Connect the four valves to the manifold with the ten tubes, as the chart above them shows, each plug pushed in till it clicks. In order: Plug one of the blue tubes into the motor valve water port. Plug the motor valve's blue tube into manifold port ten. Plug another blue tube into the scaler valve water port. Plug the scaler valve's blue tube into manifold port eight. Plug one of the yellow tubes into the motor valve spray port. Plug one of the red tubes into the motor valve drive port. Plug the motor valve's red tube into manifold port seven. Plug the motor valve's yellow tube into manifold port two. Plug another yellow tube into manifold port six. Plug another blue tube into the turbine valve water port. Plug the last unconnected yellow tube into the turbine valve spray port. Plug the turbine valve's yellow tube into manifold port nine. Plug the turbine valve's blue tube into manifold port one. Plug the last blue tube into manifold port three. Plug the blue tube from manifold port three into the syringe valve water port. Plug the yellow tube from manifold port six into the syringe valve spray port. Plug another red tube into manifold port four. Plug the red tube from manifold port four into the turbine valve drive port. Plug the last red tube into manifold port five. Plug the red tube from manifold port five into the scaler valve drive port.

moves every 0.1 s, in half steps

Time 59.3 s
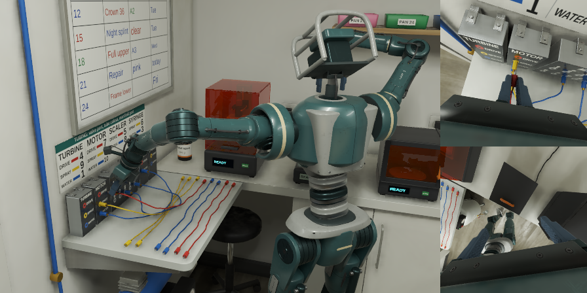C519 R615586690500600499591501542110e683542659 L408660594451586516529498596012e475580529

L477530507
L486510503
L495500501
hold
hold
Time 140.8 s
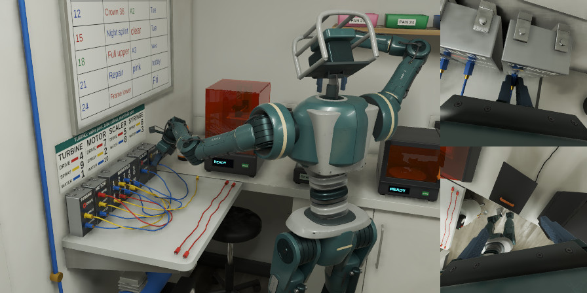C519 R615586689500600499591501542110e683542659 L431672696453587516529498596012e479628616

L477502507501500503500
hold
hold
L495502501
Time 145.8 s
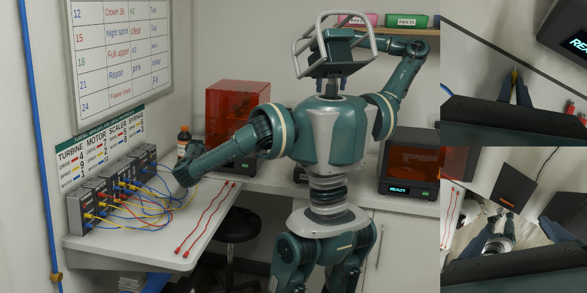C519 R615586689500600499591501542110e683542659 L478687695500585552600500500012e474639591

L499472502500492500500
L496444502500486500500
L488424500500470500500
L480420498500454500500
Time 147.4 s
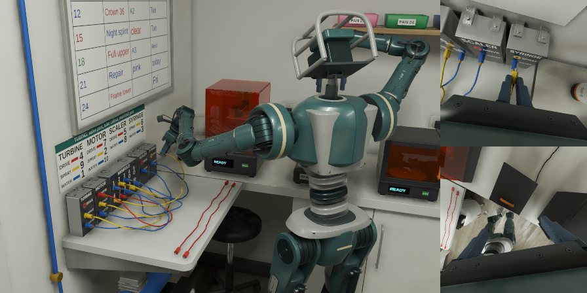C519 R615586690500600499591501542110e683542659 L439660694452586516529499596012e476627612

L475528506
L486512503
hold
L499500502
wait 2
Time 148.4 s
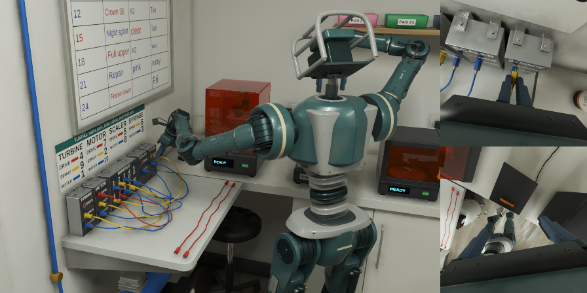C519 R615586690500600499591501542110e683542659 L434662695452586516529498596012e477627614

L482500506
L480500506
L476500509
L473500510
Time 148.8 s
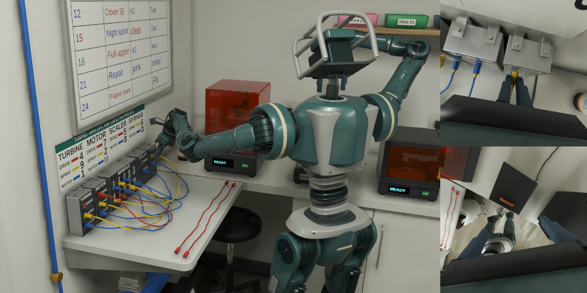C519 R615586689500600499591501542110e683542659 L431662696453587515529499596012e478625616

L477500507
L480500506502502504500
hold
hold
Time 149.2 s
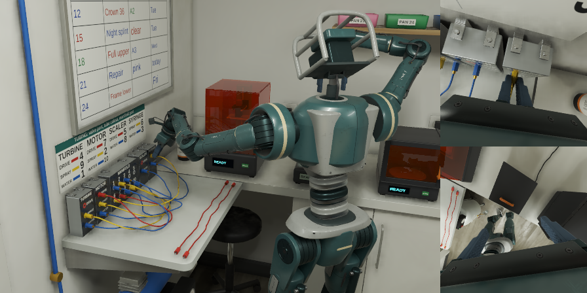C519 R615586689499600499591501542110e683542659 L431662696453587515530499596012e478624617

L492500502
L503500499
L505500499
hold
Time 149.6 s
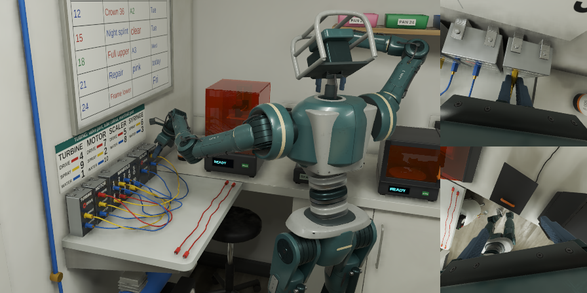C519 R614586690500600499591501542110e683542659 L431662696452586517530498595012e477626615

hold
hold
L503500499498500499510
hold
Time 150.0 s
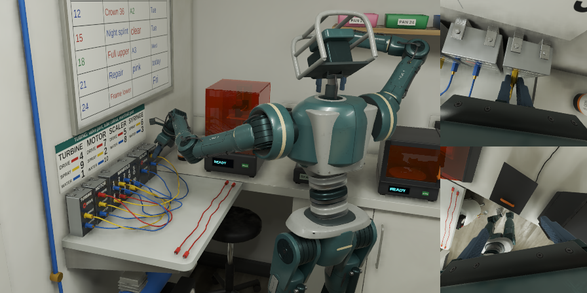C519 R615586690500600499591501542110e683542659 L431662696452586516530499595018e477626615

hold
hold
L504496498
L522478495500504500500
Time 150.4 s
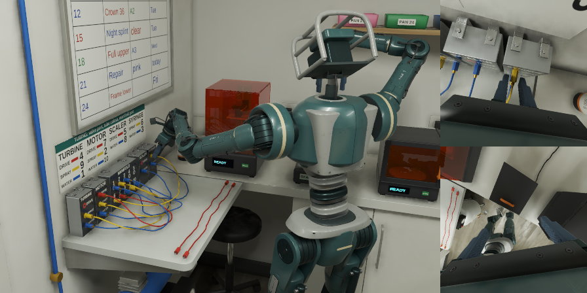C519 R615586690500600499591501542110e683542659 L432662696452586516530499595022e477626615

L542460488500510500500
L569464483500528500500e477510453
L588480478500546500500e473516437
L598496477500554500500
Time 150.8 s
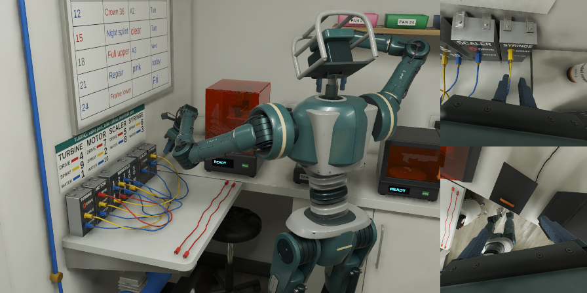C519 R615586690500600499591501542110e683542659 L445655693455586526548499588022e473628606

L600502478498556499500
L600508481498558499500
L600512481498558499500
L600516481499556497500
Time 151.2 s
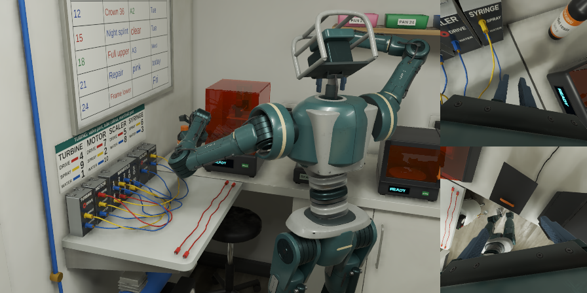C519 R615586690500600499591501542110e683542659 L469657688470585543582500558022e470632595

L602520482501556498500
L600524481500558500500
L599526480498558499500
L593532474498556499500
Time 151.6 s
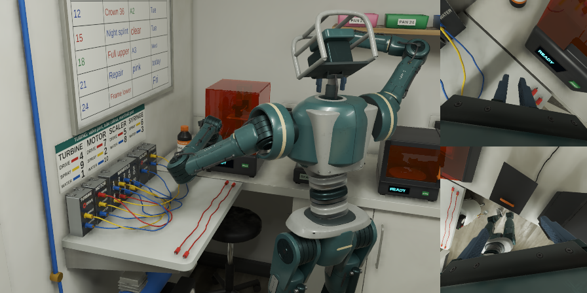C519 R615586689500600499591501542110e683542659 L490661684490585551598500519022e470634588

L589540469501556498500
L582548465501556498500e496502465
L574552467500554500500
L556552489500544500500
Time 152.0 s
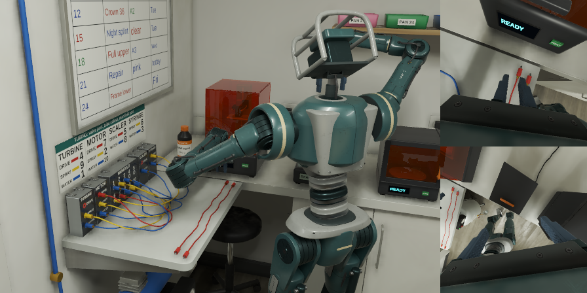C519 R615586689500600499591501542110e683542659 L504670678508585552599501484022e470635582

L537546516498530499500
L517530522498514499500
L505514515
L500504504
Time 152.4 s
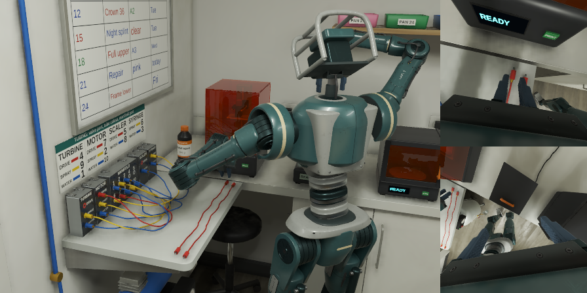C519 R615586690500600499591501542110e683542659 L509677681515586550596500471022e472638585

hold
hold
hold
L503522511
L505542519
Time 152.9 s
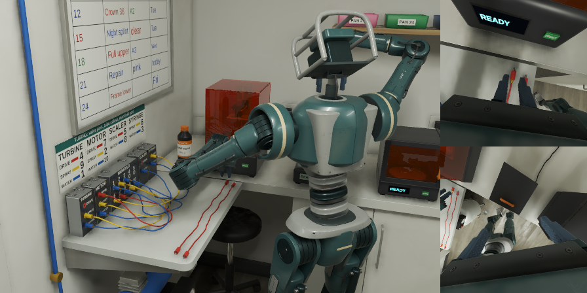C519 R615586689500600499591501542110e683542659 L510679682515585550596500471022e472639585

L505548515
L502538508
L501526503
L500516500
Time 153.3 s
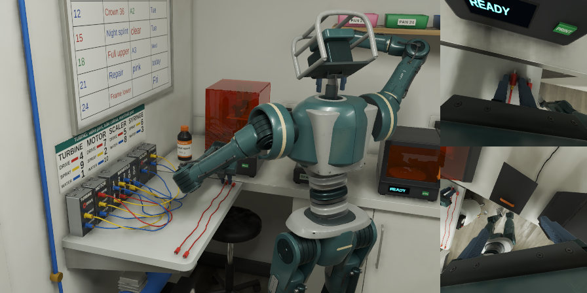C519 R615586689500600499591501542110e683542659 L510687684515586550596500471022e475642587

hold
hold
L500504500500500500500
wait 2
L500502500
L500500500500500500478
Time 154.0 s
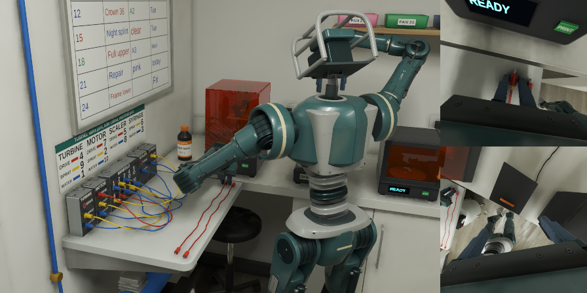C519 R615586689500600499591501542110e683542659 L510687684515585550596500471022e475642586

hold
hold
hold
L498496499
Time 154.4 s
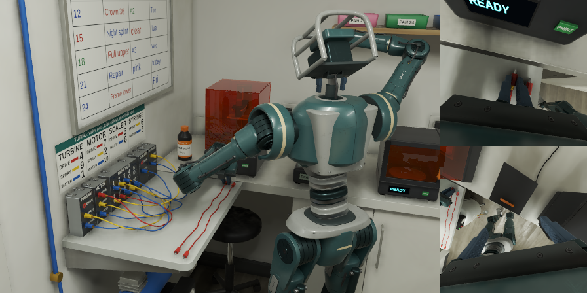C519 R615586689500600499591501542110e683542659 L510687684515585550596500471012e475642586

L497470498500496500500
L490438497500488500500
L468414488500472500500
L446404477500458500500
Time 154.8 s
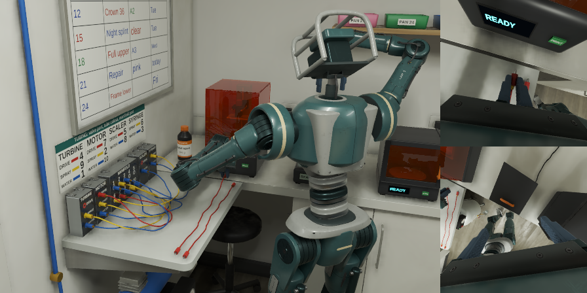C519 R615586690500600499591501542110e683542659 L507676683510585551598500481012e473639585

L434398470500450500500
L431400467500450500500
L419410465500448500500
L407428457498446499500
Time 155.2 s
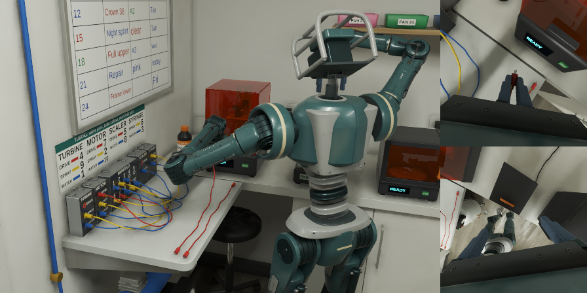C519 R615586689500600499591501542110e683542659 L495658677494585552599499512012e467631581

L391452448498446499500
L383478443500446500500
L377494440499444502500
L378500443499444502500e488458446
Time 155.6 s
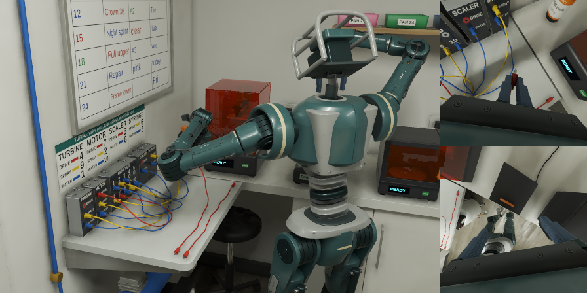C519 R615586689500600499591501542110e683542659 L468649664473585544584499554012e464623570

L380506444500446500500e492462451
L383514446500448500500
L388526449500450500500
L392536454499450502500
